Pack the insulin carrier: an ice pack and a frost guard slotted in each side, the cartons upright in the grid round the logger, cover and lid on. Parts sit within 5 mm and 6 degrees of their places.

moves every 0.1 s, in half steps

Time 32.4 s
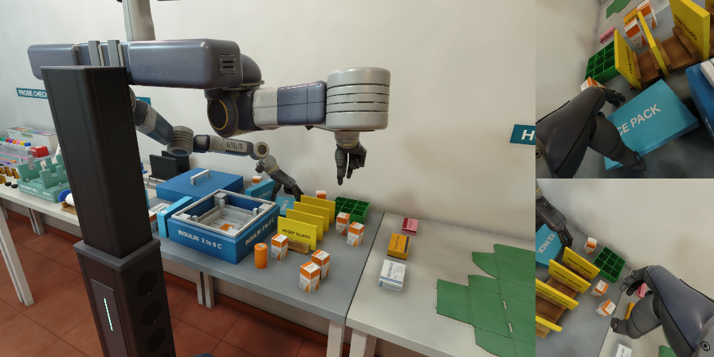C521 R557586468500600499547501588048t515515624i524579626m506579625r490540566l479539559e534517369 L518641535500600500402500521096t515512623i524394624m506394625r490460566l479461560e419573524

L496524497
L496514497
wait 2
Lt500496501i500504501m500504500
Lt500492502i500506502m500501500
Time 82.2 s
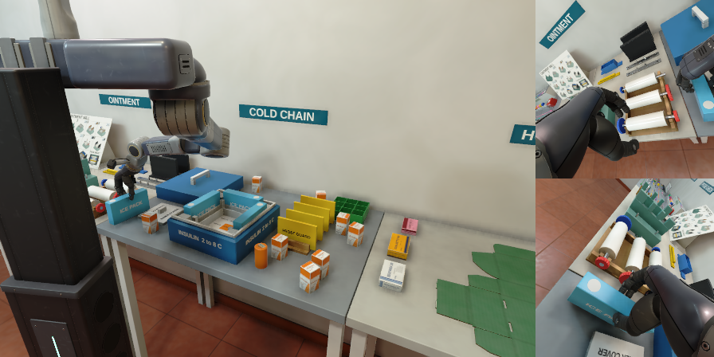C521 R363627523501600500415500553030t515525624i523570625m506571625r490540565l479539559e459564486 L314586514501600500488500401048t515485624i523422625m506422625r490460566l479461560e328599453

Rt503533488i499484495m499485494l501500497
Rm499486495r500500497
Rt503530488i498483495m499484494r500500497l501501498
Rt503530489l500500498
Rr500500497l500500498
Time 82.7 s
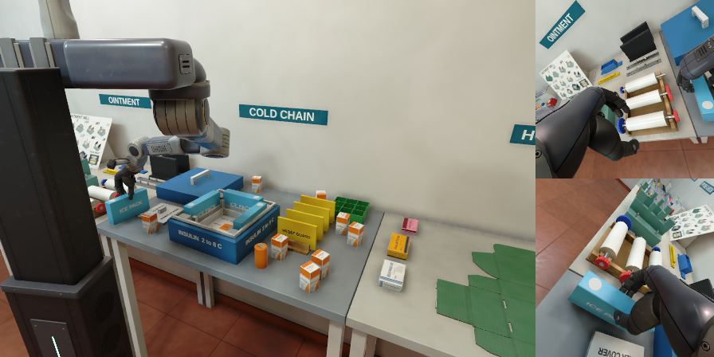C521 R363627523501600500415501553027t515527624i523569625m506570624r490540561l479540555e459564486 L314586514501600500488500401048t515485624i523422625m506422625r490460566l479461560e328599453

Rr500501497l500500498
R502496498
R502482498t503531488m500485495r500501498l500501498
R500462498
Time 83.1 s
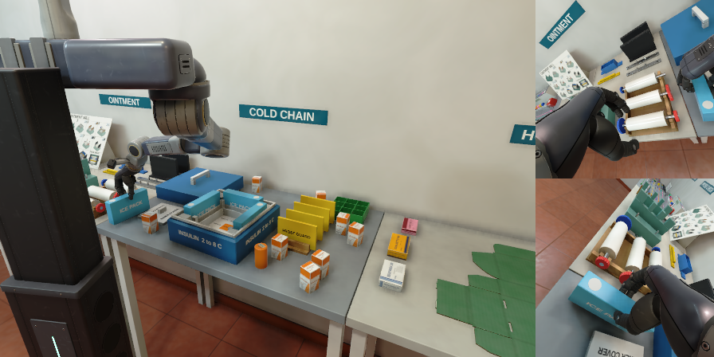C521 R363626523501600500415501553027t515527624i523569625m506569624r490541558l479540553e459564486 L314586514501600500488500401048t515485624i523422625m506422625r490460566l479461560e328599453

R500434502
R499410504500504500500r500501499l500501499e501460518
R496398512500508500500e496450522
R493398521500512500500e487448520
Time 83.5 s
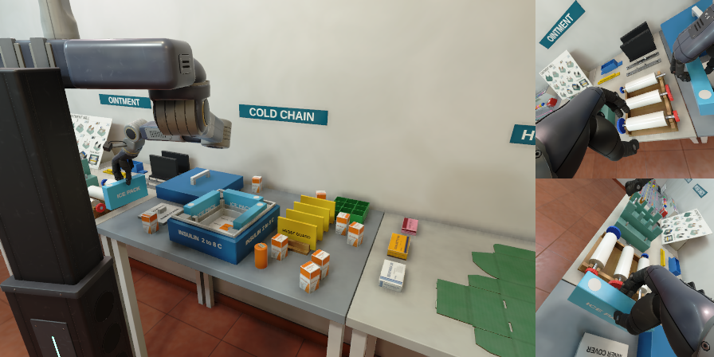C521 R362609525501600500417500556027t515527624i523569625m507569625r490542557l478542551e459556490 L314586514501600500488500401048t515485624i523422625m506422625r490460566l479461560e328599453

R486408536500522500500r499501499e471450518
R482424550500530502500e459452516
R481450558500534500500e452464508
R482474558500534500500e447474503
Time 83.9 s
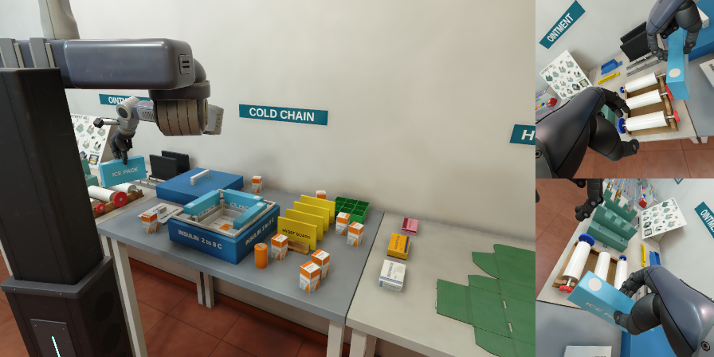C521 R358594536501600499430501571027t515527624i523569625m507569625r490542556l478542551e451547493 L314586514501600500488500401048t515485624i523422625m506422625r490460566l479461560e328599453

R488490547500536500500e456482499
R499494532502536500500e468488499
R514496512502536500500e486494500
R527496494502536500500e504496501
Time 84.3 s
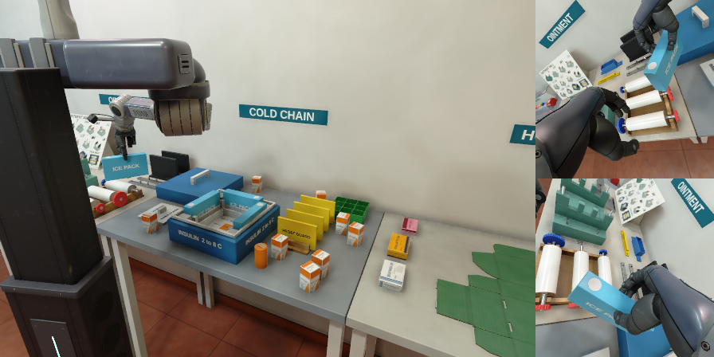C521 R357593544500600499452501588027t515527624i523569625m507569625r490542556l478542551e445544493 L314586514501600500488500401048t515485624i523422625m506422625r490460566l479461560e328599453

R541496472502536500500e524500502
R554496454500536500500e536506502
R565496438500534500500e546506501
R571496426500532500500e551506500
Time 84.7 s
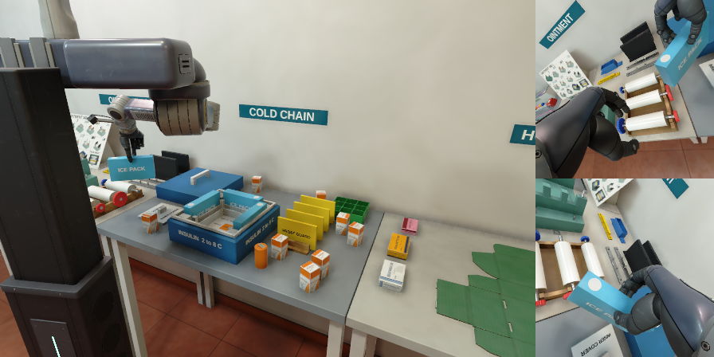C521 R368593535500600500477500597027t515527624i523569625m507569625r490542556l478542551e452545493 L314586514501600500488500401048t515485624i523422625m506422625r490460566l479461560e328599453

R572498419498528500500e547508498
R572498419498526498500
R572498419498526498500
R570498418498526500500
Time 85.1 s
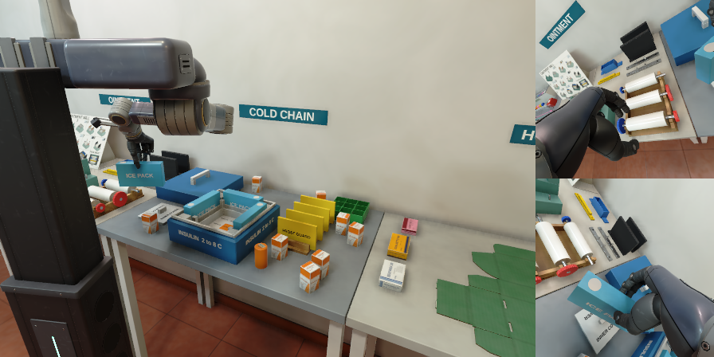C521 R383593518500600500498500600027t515527624i523569625m507569625r490542556l478542551e463548492 L314586514501600500488500401048t515485624i523422625m506422625r490460566l479461560e328599453

R567498422498524500500e534514491
R562500429498520498500e528510492
R547504447498516498500e517512493
R530506464498510498500e511510496
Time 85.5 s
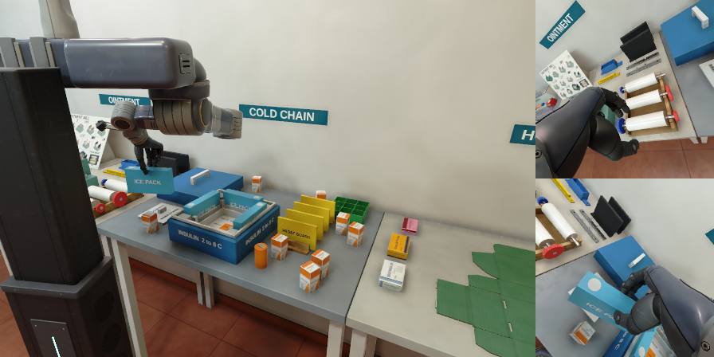C521 R396593504499600500514500599027t515527624i523569625m507569625r490542556l478542551e469551490 L315586514501600500488500401048t515485624i523422625m506422625r490460566l479461560e328599452

R515504480498504498500
R505500493
hold
hold
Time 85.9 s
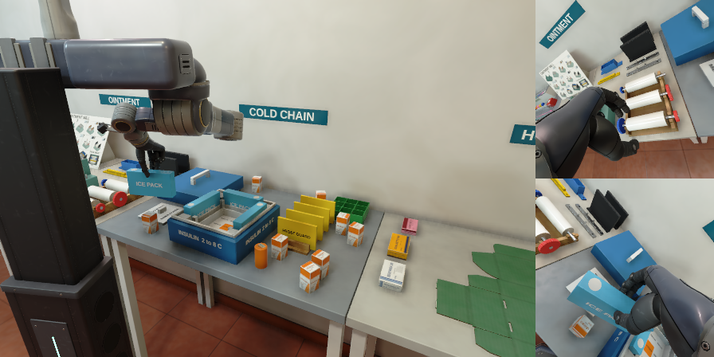C521 R397594502500600500516500599027t515527624i523569625m507569625r490542556l478542551e469552490 L314586514501600500488500401048t515485624i523422625m506422625r490460566l479461560e328599453

B500500499
R503496496 B496495491
B490487475
B483479459
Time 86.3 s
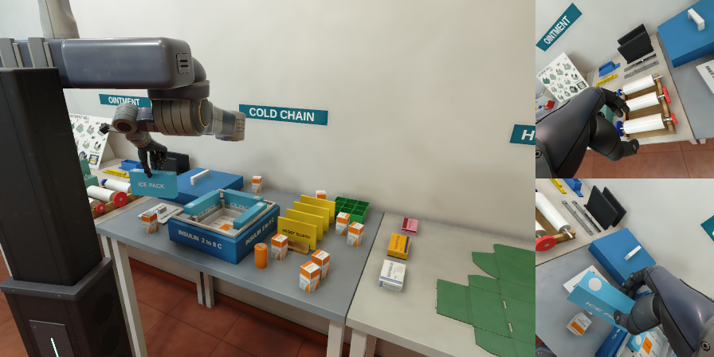C521 R402595501501600499519501598027t515527624i523569625m507569625r490542556l478542551e474552485 L319587515501600500484500401048t515485624i523422625m506422625r490460566l479461560e332599453

B477472446
B473467437
B472466434
B473469437
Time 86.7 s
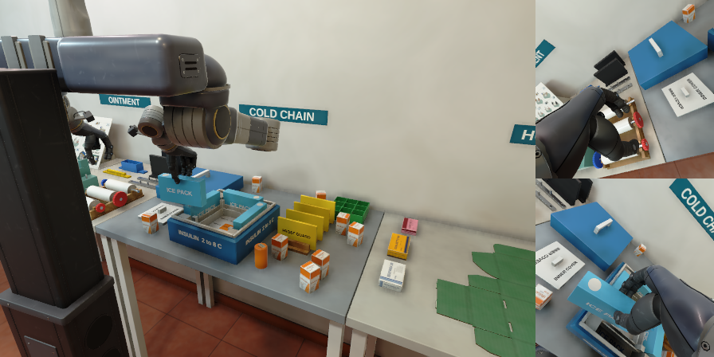C521 R433594484500600500537500593027t515527624i523569625m507569625r490542556l478542551e499552457 L354586513500600500466500406048t515485624i523422625m506422625r490460566l479461560e353599451

R492498501500500500500 B476473446
B482479458
B489487473
hold
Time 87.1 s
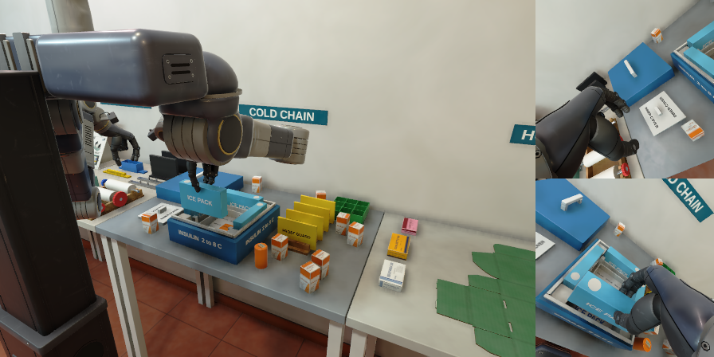C521 R450594469500600500549500587027t515527624i523569625m507569625r490542556l478542551e513552433 L376585508500600500454501411048t515485624i523422625m506422625r490460566l479461560e368599447

Rt504531488i499484496m499484494r500501500
hold
hold
hold
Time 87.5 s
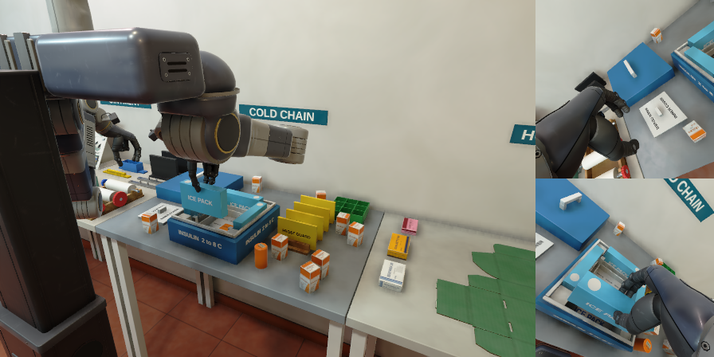C521 R449595471500600499549501587027t515527624i524569625m507569625r490543556l478542551e513552434 L375587511501600500454500411048t515485624i523422625m506422625r490460566l479461560e368599448

hold
R503494494
hold
hold
